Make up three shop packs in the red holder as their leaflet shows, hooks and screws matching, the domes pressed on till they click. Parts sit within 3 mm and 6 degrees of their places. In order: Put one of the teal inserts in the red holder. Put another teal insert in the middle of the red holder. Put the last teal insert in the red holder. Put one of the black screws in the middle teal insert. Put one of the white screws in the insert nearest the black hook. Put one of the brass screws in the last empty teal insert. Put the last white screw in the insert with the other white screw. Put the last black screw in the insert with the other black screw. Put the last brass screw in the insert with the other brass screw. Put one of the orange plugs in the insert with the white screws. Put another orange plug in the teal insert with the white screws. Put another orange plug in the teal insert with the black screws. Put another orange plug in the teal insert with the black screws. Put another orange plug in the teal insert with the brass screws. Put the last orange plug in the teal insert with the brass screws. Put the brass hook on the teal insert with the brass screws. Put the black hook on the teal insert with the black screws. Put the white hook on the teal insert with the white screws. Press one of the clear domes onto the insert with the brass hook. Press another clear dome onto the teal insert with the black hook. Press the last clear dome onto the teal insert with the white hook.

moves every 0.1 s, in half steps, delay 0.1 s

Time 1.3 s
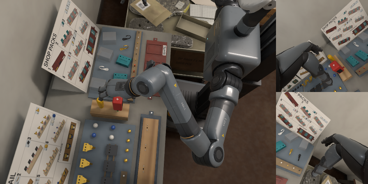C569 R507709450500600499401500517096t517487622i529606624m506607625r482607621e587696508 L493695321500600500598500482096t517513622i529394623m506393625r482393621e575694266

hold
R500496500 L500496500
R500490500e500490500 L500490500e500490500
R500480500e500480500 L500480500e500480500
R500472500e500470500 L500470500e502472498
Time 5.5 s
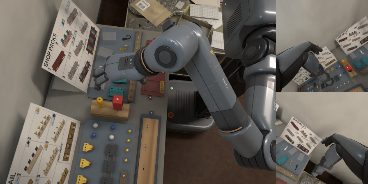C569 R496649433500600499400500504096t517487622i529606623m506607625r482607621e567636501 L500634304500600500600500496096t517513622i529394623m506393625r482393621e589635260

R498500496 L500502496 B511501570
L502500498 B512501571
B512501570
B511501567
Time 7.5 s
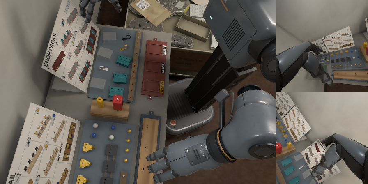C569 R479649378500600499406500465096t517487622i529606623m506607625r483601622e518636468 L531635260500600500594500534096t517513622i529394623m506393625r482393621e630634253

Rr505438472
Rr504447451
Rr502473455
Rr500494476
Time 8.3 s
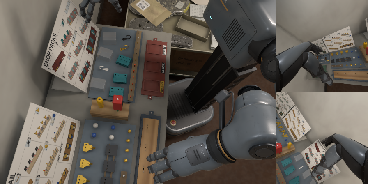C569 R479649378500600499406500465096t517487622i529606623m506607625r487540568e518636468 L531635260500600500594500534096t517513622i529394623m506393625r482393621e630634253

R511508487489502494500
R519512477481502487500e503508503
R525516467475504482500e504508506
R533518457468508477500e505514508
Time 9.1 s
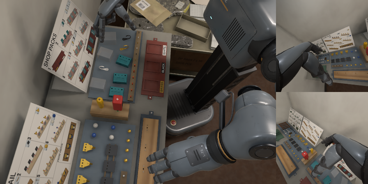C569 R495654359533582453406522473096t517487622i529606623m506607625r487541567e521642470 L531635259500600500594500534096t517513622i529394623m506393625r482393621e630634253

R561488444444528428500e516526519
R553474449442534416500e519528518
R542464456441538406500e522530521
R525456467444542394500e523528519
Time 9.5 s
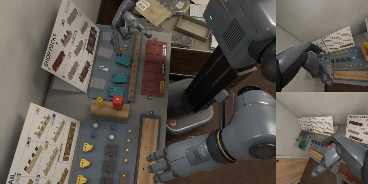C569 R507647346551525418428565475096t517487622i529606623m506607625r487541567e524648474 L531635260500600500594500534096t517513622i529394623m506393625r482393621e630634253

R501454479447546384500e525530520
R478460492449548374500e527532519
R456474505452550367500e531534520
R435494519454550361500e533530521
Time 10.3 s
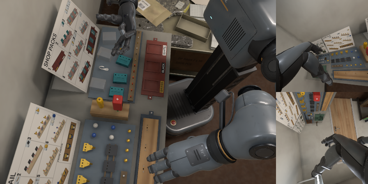C569 R480647354428471437551539423096t517487622i529606623m506607625r487541567e537659482 L531635260500600500594500534096t517513622i529394623m506393625r482393621e630634253

R441626567461558366500
R463642571464560373500e534518517
R485650574468562381500e533512519
R507650573471564389500e532510516
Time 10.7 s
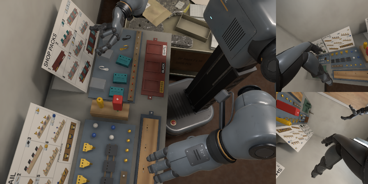C569 R471679371414544474516475405096t517487622i529606623m506607625r487541567e545663486 L531635260500600500594500534096t517513622i529394623m506393625r482393621e630634253

R525644571476564397500e529508513
R539632566480562409500e526506512
R550618559485558420500e524506511
R554602554490552430500e522504510
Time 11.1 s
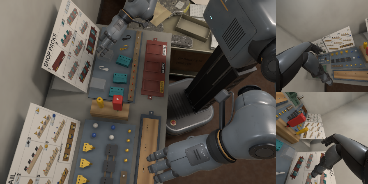C569 R480711386457590494451471418096t517487622i529606623m506607625r487541567e551665489 L531635260500600500594500534096t517513622i529394623m506393625r482393621e630634253

R555584548496546443500e518502509
R551568540499540452500e514500507
R546552532499532463500e511500504
R534536523501522475500
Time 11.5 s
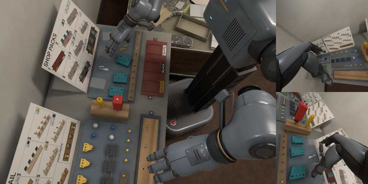C569 R494728396494600499420495440096t517487622i529606623m506607625r487541567e555665491 L531635260500600500594500534096t517513622i529394623m506393625r482393621e630634253

R522522515502514484500
R511510506501508492500
hold
hold
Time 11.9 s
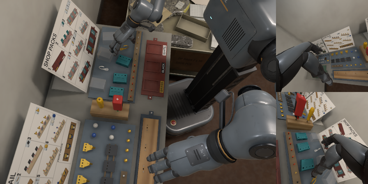C569 R496730397500600500417500444096t517487622i529606623m506607625r487541567e556666491 L531635260500600500594500534096t517513622i529394623m506393625r482393621e630634253

hold
R500494500500496500500t500505502i499495501m500494500
R499494502500492500500t500511502i499489501m500489500
R500516504500482500500t500511502i499489501m500488500
R500542504500472500500t500510500i499489500m500488500
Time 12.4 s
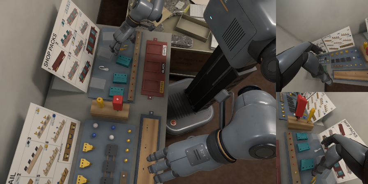C569 R496730397500600500420500440087t517495624i528597625m506599625r487541567e555663492 L531635260500600500594500534096t517513622i529394623m506393625r482393621e630634253

R500556506499466502500t500503500i500495500m500495500
R500560506499466502500t500503500i500496500m500495500
R500562506500466500500t500501500i500500499m500499500
R500560506498466499500t500510500i500496500m500495499r500500498
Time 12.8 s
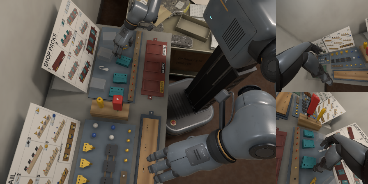C569 R496742398499600500438500422072t517501624i527590625m506590625r487541567e552663491 L531635260500600500594500534096t517513622i529394623m506393625r482393621e630634253

R502558507497468501500t500501500i500499500m500499500r500500499
R502552507499470502500t500503500i500497500m500497500
R500540504500476500500t500498499i500501500m500501500r500500501
R499528504500484500500m500501500
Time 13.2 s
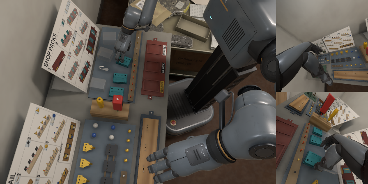C569 R497755399499600499459499409065t517505624i527587624m506588624r487541566e546661488 L531635260500600500594500534096t517513622i529394623m506393625r482393621e630634253

R499518502t500499500
R502510501
R502504501
hold
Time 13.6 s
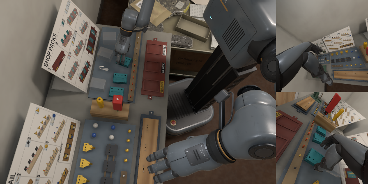C569 R497758400499600499463499407068t517504624i527589625m506589624r487541567e545662487 L531635260500600500594500534096t517513622i529394623m506393625r482393621e630634253

hold
hold
R497514501498498499500
R495530502496496499500
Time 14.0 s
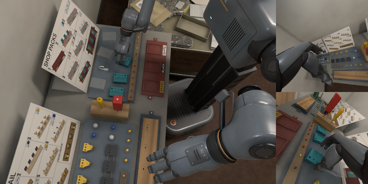C569 R497760400499600498464498407068t517504624i527589625m506589624r487541567e544662487 L531635260500600500594500534096t517513622i529394623m506393625r482393621e630634253

R496540500
R498544499
R498534499
R500522500
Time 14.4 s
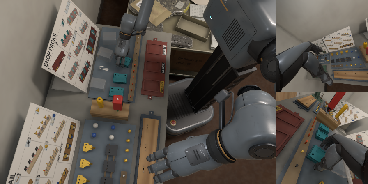C569 R496768400500600497465497406068t517504624i527589625m506589624r487541567e543667483 L531635260500600500594500534096t517513622i529394623m506393625r482393621e630634253

hold
hold
R499500502
Rt500502500i500497500m500497500
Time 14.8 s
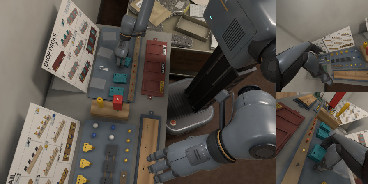C569 R496770400500600497465497406068t517504624i527589625m506589624r487541567e543668483 L531635260500600500594500534096t517513622i529394623m506393625r482393621e630634253

Rt500504500i499495500m500495500
Rt500504500i499495500m500495500
Rt500504500i499495500m500495500
Rt500504500i500495500m500495500
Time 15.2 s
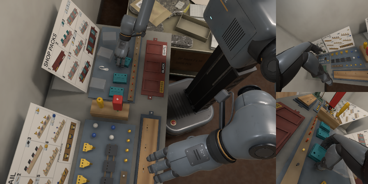C569 R496770400500600497465497406058t517508624i527583625m506583624r487541567e543667483 L531635260500600500594500534096t517513622i529394623m506393625r482393621e630634253

Rt500504500i500495500m500495500
Rt500499500i500499500m500499500
Rt500505500i500498500m500498500r500500499
Rt500512499i500495500m500496499r500500497
Rt501518499i499493500m500493499
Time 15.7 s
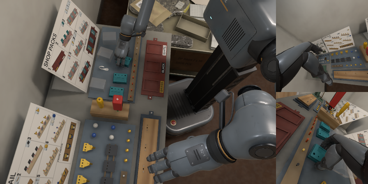C569 R496770400500600497465497406054t517510624i527581625m506581625r487541566e543667483 L531635260500600500594500534096t517513622i529394623m506393625r482393621e630634253

Rt501516499r500500497
Rt501517498i499491499m500491498r500500497
Ri499490499r500500497
Rr500500497
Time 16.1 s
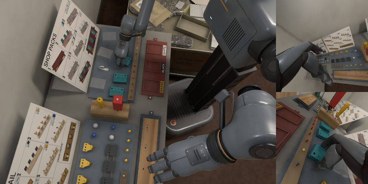C569 R496770400500600497465497406053t517511624i527580625m506581624r487541562e543667483 L531635260500600500594500534096t517513622i529394623m506393625r482393621e630634253

Rr500500497
R500496500
R501482498r500501497
R502466501
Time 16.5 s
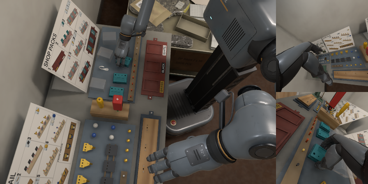C569 R496768400500600497465497406053t517511624i527580625m506580624r487541558e543667484 L531635260500600500594500534096t517513622i529394623m506393625r482393621e630634253

R512454507500498500500
R527450512500496500500r500501499
R556470527500490500500
R583492542500486500500
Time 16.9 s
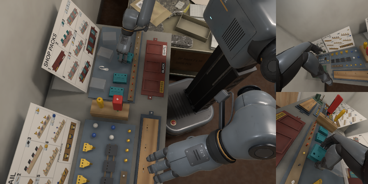C569 R502759403499600497468497405053t517511624i527580625m506580624r486542557e546658489 L531635259500600500594500534096t517513622i529394623m506393625r482393621e630634253

R595504548501484498500
R597506549501484498500
R595506548500484500500
R595506548498484499500
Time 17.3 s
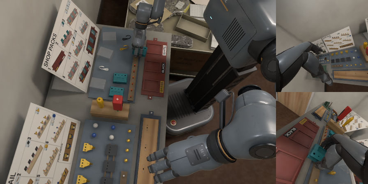C569 R523760414499600498480498402053t517511624i527580625m506580624r486542557e556650496 L531635260500600500594500534096t517513622i529394623m506393625r482393621e630634253

R592508545499486497500
R581512541501486498500
R555522529
R527530512500496500500t502517499
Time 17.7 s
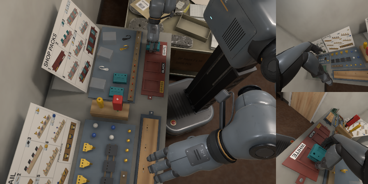C569 R540763423500600497489497401053t517511624i527580625m506580624r486542557e563646500 L531635260500600500594500534096t517513622i529394623m506393625r482393621e630634253

R509524503
R501512503501500498500
R500506500
hold
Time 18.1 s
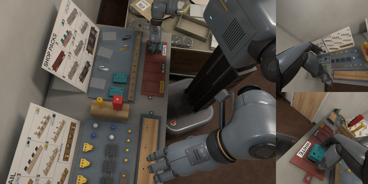C569 R542766423501600497490497401053t517511624i527580625m506580624r486542557e563649499 L531635260500600500594500534096t517513622i529394623m506393625r482393621e630634253

R500500500
hold
hold
hold
R498504499507500505500
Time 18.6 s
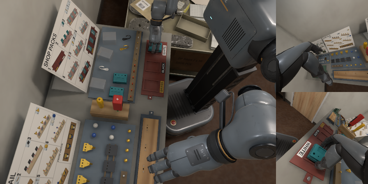C569 R542766423501600498490498401053t517511624i527580625m506580624r486542557e563649499 L531635260500600500594500534096t517513622i529394623m506393625r482393621e630634253

R496506499514500507500
R499506497512502507500
R501504498507502505500
R503504499504500501500
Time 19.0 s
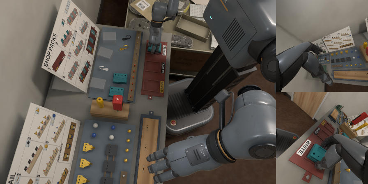C569 R541768423496600505489505401053t517511624i527580625m506580624r486542557e568653500 L531635260500600500594500534096t517513622i529394623m506393625r482393621e630634253

hold
R502502494
R505502493498500499500
R505502498493500497500
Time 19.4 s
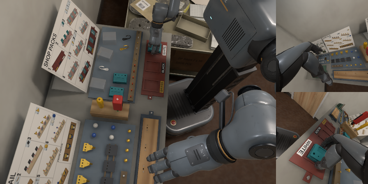C569 R541768422496600506489506401053t517511624i527580625m506580624r486542557e569654500 L531635260500600500594500534096t517513622i529394623m506393625r482393621e630634253

R499504502489500494500
R499506504488500491500
R496506505488500493500t502513499i500494499m500495499
R496504505t501504500i500498500m500498500
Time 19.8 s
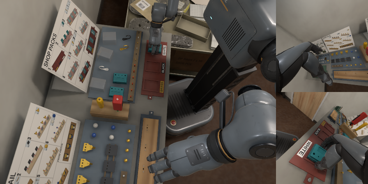C569 R542769423501600498489498401053t517510624i527580625m506580624r486542557e562652498 L531635260500600500594500534096t517513622i529394623m506393625r482393621e630634253

Rt500499500i500501500m500501500
Ri500501500m500501500
Rt499498500i500502500m500502500
Rt499497500i500502500m500502500
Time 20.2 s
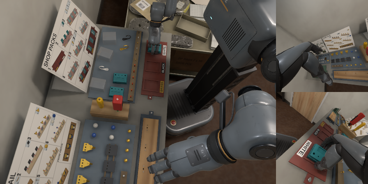C569 R541769423501600496489497401056t517509624i527581625m506581624r486542557e562651498 L531635259500600500594500534096t517513622i529394623m506393625r482393621e630634253

Rt499494500i501507500m500506500r500499502
Ri501506500r500499505
Rt500496499r500499505
Rt500499500i500501500r500499506
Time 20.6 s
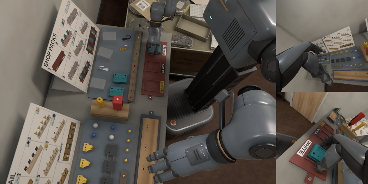C569 R541770423502600497489497401067t516504624i527588625m506587624r487541560e562651498 L531635260500600500594500534096t517513622i529394623m506393625r482393621e630634253

Rt500502500r500499505
Rr500499504
hold
Rr500500501
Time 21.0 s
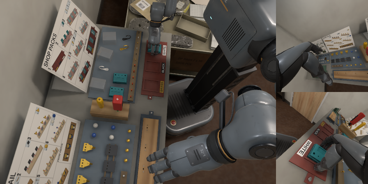C569 R541770423501600496489497401067t516504624i527588625m506587624r487540566e562651498 L531635260500600500594500534096t517513622i529394623m506393625r482393621e630634253

hold
R500496500
R500482500
R498470495i500501500m500502501
R477466476
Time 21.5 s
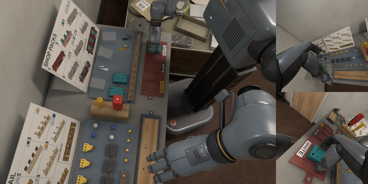C569 R541766423501600496489497401067t516505624i527588625m506588624r487540566e562648499 L531635260500600500594500534096t517513622i529394623m506393625r482393621e630634253

R455470455m500501500
R438478438500498500500
R429488428
R425492425500498500500
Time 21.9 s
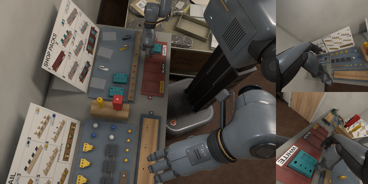C569 R528761410501600497490497401067t516505624i527589625m506589625r487540566e551650494 L531635260500600500594500534096t517513622i529394623m506393625r482393621e630634253

R427492426
R427490426499498502500
R428490424
R425492425500498500500
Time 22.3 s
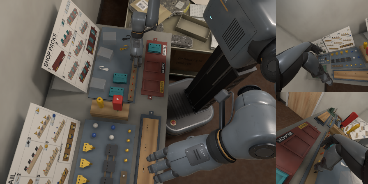C569 R512760393501600496492497400067t516505624i527589625m506589625r487540566e536655484 L531635260500600500594500534096t517513622i529394623m506393625r482393621e630634253

R425492425500496500500
R427490428
R433490432499498502500
R449494447
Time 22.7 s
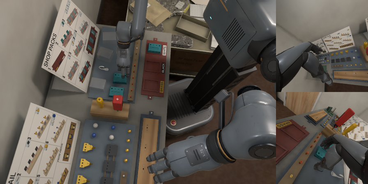C569 R497758377501600497494497400067t516505624i527589625m506589625r487540566e523656469 L531635259500600500594500534096t517513622i529394623m506393625r482393621e630634253

R465496463
R479500482
R489504494
R496506499
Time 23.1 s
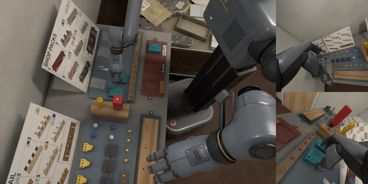C569 R491758372501600497495497400067t516505624i527589625m506589625r487540566e520658463 L531635259500600500594500534096t517513622i529394623m506393625r482393621e630634253

hold
hold
hold
hold
R502514501
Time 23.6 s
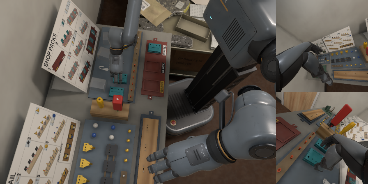C569 R491759372501600496495496400067t516505624i527589625m506589625r487540566e520658463 L531635260500600500594500534096t517513622i529394623m506393625r482393621e630634253

R504530500502498501500
R504540500
R502542501500500500500
R500534500
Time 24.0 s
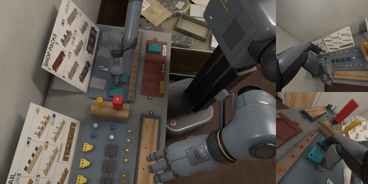C569 R492767372501600497495497400067t516505624i527589625m506589625r487540566e520662460 L531635260500600500594500534096t517513622i529394623m506393625r482393621e630634253

R498520499
R500510500
hold
hold
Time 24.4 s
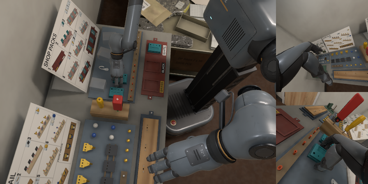C569 R492770372501600497495497400067t516505624i527589625m506589625r487540566e520664459 L531635260500600500594500534096t517513622i529394623m506393625r482393621e630634253

Rt500502500i500498500m500497500
Rt500504500i500496500m500495500
Rm500495500
Rt500504500i500496500m500495500
Rt500504500i500496500m500495500
Rt500504500i500496500m500495500
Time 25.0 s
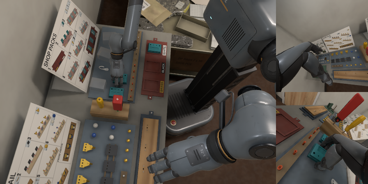C569 R492770372501600497495497400058t516509624i527584625m506583625r487540566e520664459 L531635260500600500594500534096t517513622i529394623m506393625r482393621e630634253

Rt500499500i500496500m500499500
Ri500495500m500501500
Rt500502500i500499500m500499500
Rt501510499i500498499m500495499r500500499
Rt501517499i500496500m500492499r500500497
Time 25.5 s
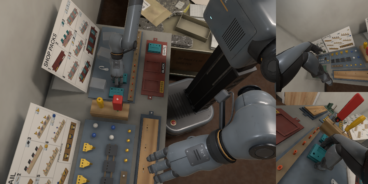C569 R492770372501600497495497400055t516509624i527581625m506581625r487540566e520664459 L531635260500600500594500534096t517513622i529394623m506393625r482393621e630634253

Rt501517498i500493499m500492498
Rt501517498i499491499m500490498r500500497
Rr500500497
hold
